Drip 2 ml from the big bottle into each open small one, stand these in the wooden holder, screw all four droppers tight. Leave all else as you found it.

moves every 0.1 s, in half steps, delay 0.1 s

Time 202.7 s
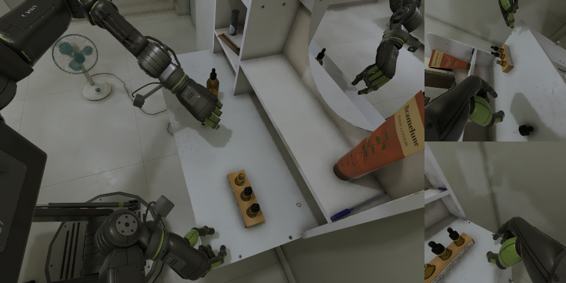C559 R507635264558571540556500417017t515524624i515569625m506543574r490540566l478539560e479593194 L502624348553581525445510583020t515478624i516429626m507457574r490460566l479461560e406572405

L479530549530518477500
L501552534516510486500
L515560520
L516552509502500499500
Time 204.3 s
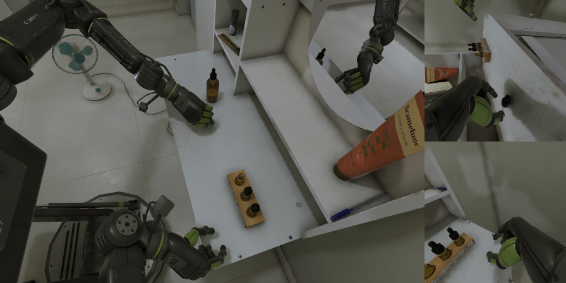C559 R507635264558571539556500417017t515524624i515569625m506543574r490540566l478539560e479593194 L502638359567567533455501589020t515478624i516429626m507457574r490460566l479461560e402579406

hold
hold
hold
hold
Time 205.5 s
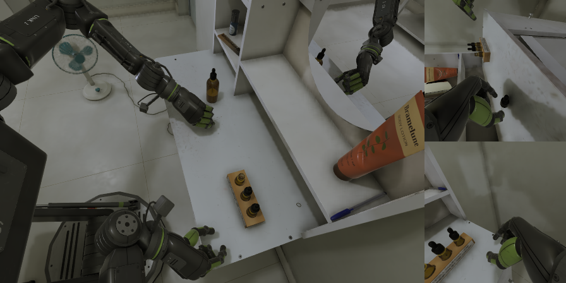C559 R507635264558571539556500417017t515524624i515569625m506543574r490540566l478539560e479593194 L502640360567567533455500589020t515478624i516429626m507457574r490460566l479461560e403580406

L502518499
L500512500t500495500i499506500
hold
Lt500495500i500506500
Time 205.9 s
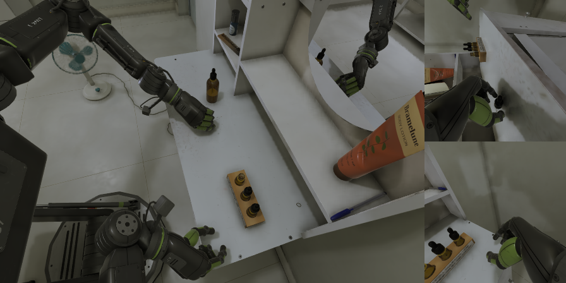C559 R507635264558571539556500417017t515524624i515569625m506543574r490540566l478539560e479593194 L503644360567566533456500590016t515475624i515432626m507457574r490460566l479461560e404582405

Lt500496500i501507500
Lt500496500i501506500
Lt500496500
Lt500495499i500506498
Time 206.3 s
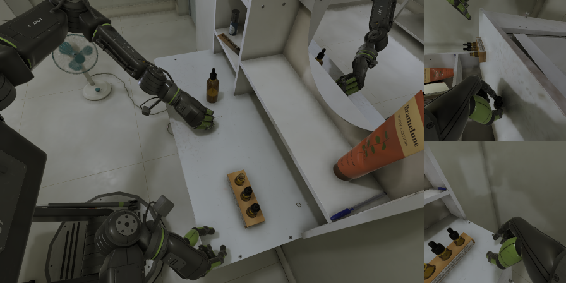C559 R507635264558571539556500417017t515524624i515569625m506543574r490540566l478539560e479593194 L503644360567566533456500590009t515472625i515437626m507457574r490460566l479461560e404582405

Lt501490497i502511496m500500497r500499498l500500497
Lt501485495i502515494r500500497l501500497
Li502514495m500500497r500500497
L499494496t501484496m500500497r500500497l501499498
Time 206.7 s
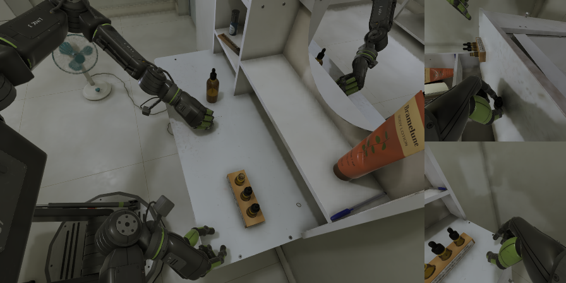C559 R507635264558571539556500417017t515524624i515569625m506543574r490540566l478539560e479593194 L503644360567566533456500590007t515471624i516440625m507457571r490460563l479461557e404582405

L496482495m500500497r500500497l501500498
L492466496m500500497r500500497l500500498
L491446492497496503500m500500497r500500497l500500498
Re500500500 L493434485489492510500e498458501
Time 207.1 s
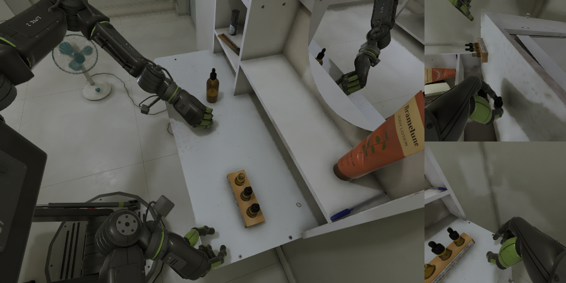C559 R507635264558571539556500417017t515524624i515569625m506543574r490540566l478539560e479593194 L502639359567567533455500589007t515471625i516439625m507456568r490460560l479460554e402578406

L501432478477486518500m500500497r500499498l500499498
L509436471467482526500
L512438466462480532500
L513438464460478532500m500499498r500499498l500499499
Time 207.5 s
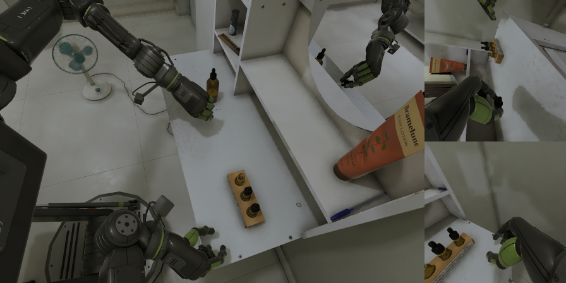C559 R507635264559571539556500417017t515524624i515569625m506543574r490540566l478539560e479593194 L502627355555579527447508584007t515471625i516439625m507456565r490459558l479459552e405571405

L516446461458478533500
L521458455458478533500
L530470445460476531500t502485495r499498499
L536484437460476531500e564484470
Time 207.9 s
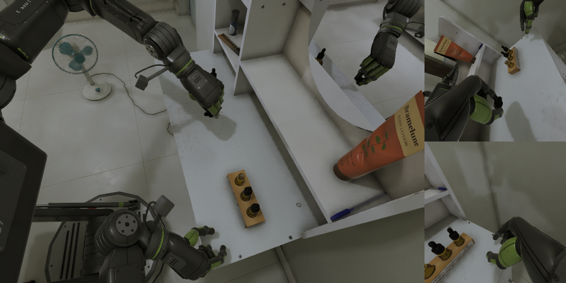C559 R507635264559571539556500417017t515524624i515569625m506543574r490540566l478539560e480593194 L506616344527596503429518568008t515471625i516439625m507455563r490458556l478458551e416564401

L537492435460478532500
L538492437460478531500
L536492437460478531500
L535492435460478531500
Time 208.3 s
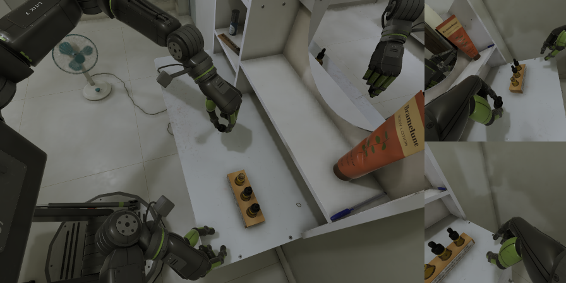C559 R507635264558571539556500417017t515524624i515569625m506543574r490540566l478539560e479593194 L513614331507598480416517551008t515471624i515439625m507455563r490457556l478458551e427563395

L535494435460478531500
L536496437460478531500e547518465
L533502440465480527500e545514464
L528510444472482522500e536520469
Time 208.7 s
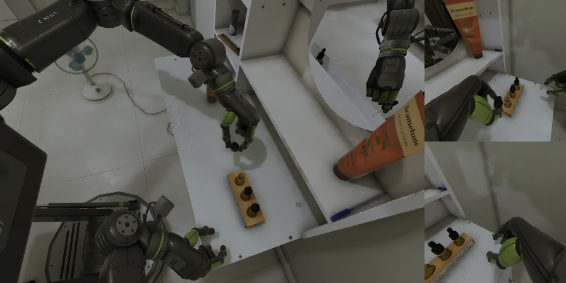C559 R507635264558571539556500417017t515524624i515569625m506543574r490540566l478539560e479593194 L522613315489584447405507530008t515471624i515439625m507455563r490457556l478458551e440568386

L519514458480488515500e528524476
L511514471488492508500
L504506486
L499502496
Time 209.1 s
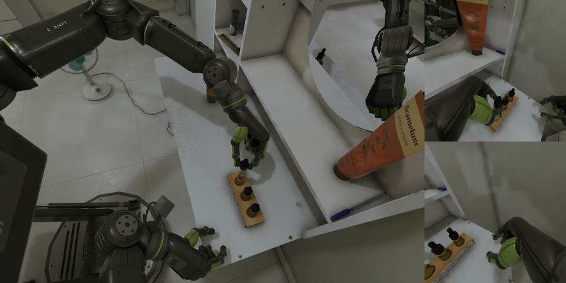C559 R507635263558571540556500417017t515524624i515569625m506543574r490540566l478539560e479593194 L526616306485575435402500522008t515471624i515439625m507455563r490457556l478458551e445571382

hold
hold
hold
hold
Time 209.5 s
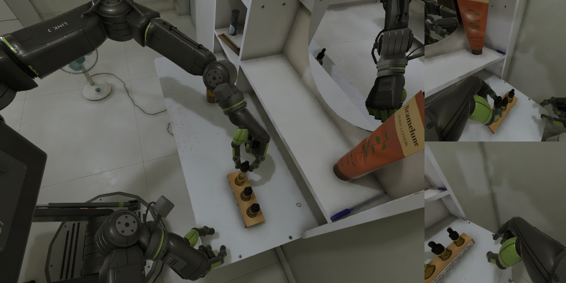C559 R507635263558571540556500417017t515524624i515569625m506543574r490540566l478539560e479593194 L526616306486575436402500522008t515471624i515439625m507455563r490457556l478458551e445571382

hold
hold
hold
hold
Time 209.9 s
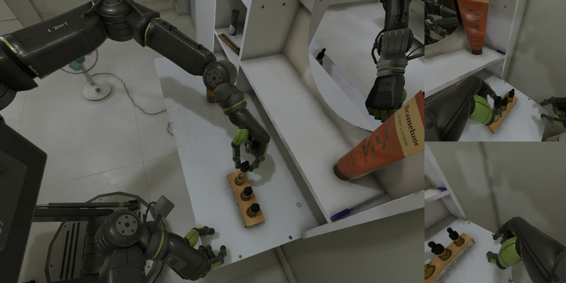C559 R507635263558571540556500417017t515524624i515569625m506543574r490540566l478539560e479593194 L526616306486575436402500522008t515471624i515439625m507455563r490457556l478458551e445571382

hold
hold
hold
hold
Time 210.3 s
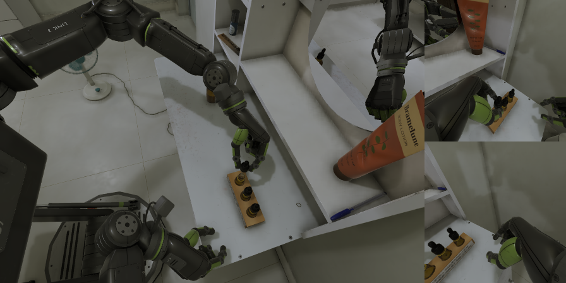C559 R507635263558571540556500417017t515524624i515569625m506543574r490540566l478539560e479593194 L526616306486575436402500522008t515471624i515439625m507455563r490457556l478458551e445571382

hold
hold
hold
L497502499
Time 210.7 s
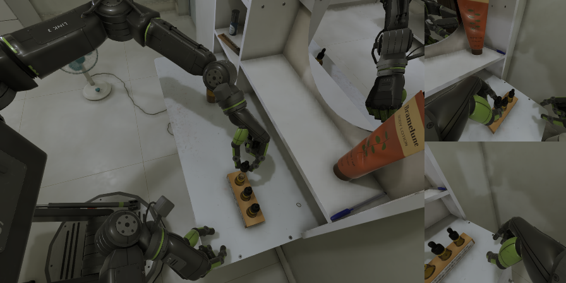C559 R507635263558571540556500417017t515524624i515569625m506543574r490540566l478539560e479593194 L526616306486575436402500522008t515471624i515439625m507455563r490457556l478458551e445571382

L498508501499500498500
L500516500
L500522500
L499530498
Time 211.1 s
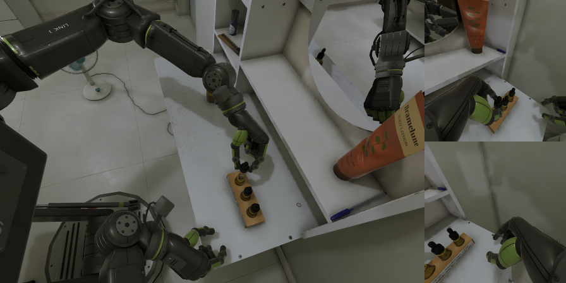C559 R507635263558571540556500417017t515524624i515569625m506543574r490540566l478539560e479593194 L526619306486575435402501522008t515471624i515439625m507455563r490457556l478458551e445574382

L497536499
L497532499
L497524499
L497512499
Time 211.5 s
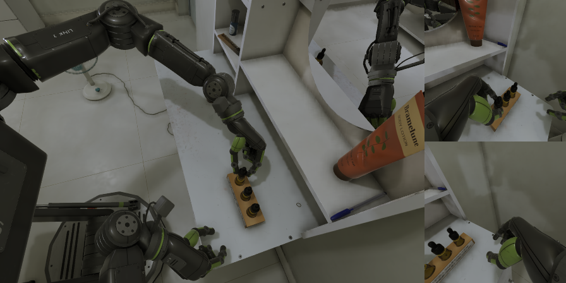C559 R507635263558571540556500417017t515524624i515569625m506543574r490540566l478539560e479593194 L526626306486575435402501522008t515471624i515439625m507455563r490457556l478458551e445577382

L498502501
L498496501502500499500
hold
hold
